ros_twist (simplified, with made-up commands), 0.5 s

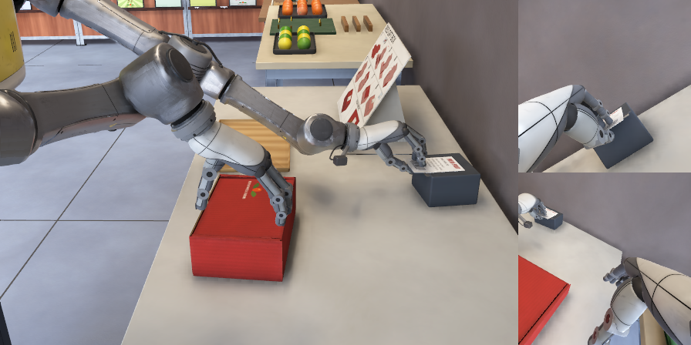R 577 -232 206, -6 15 -99, 99 -10 -7, 104, tips 9 -10 133, 24 108 136, 6 113 135, -11 113 132. L 926 186 81, 66 9 -74, -74 -10 -67, 12, tips 16 -36 135, 25 -63 136, 7 -65 136, -11 -59 133. Base. Camera 653 -1010 627, -6 90 -43, 100 5 -3

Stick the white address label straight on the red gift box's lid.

right_twist: {linear: {x: 0.000, y: 0.000, z: 0.000}, angular: {x: 0.00, y: 0.00, z: 0.00}}
right_gripper: {position: 0.103}
right_thumb: {thumb_x: 0.000, thumb_y: 0.000, thumb_z: 0.000}
right_index: {index_x: 0.000, index_y: 0.000, index_z: 0.000}
right_middle: {middle_x: 0.000, middle_y: 0.000, middle_z: 0.000}
right_ring: {ring_x: 0.000, ring_y: 0.000, ring_z: 0.000}
left_twist: {linear: {x: 0.000, y: -0.001, z: 0.003}, angular: {x: 0.00, y: 0.00, z: 0.00}}
left_gripper: {position: 0.000}
left_thumb: {thumb_x: 0.000, thumb_y: -0.012, thumb_z: -0.005}
left_index: {index_x: -0.002, index_y: 0.013, index_z: -0.003}
left_middle: {middle_x: 0.000, middle_y: 0.008, middle_z: -0.002}
left_ring: {ring_x: 0.000, ring_y: 0.000, ring_z: -0.001}
cmd_vel: {linear: {x: 0.000, y: 0.000}, angular: {z: 0.000}}
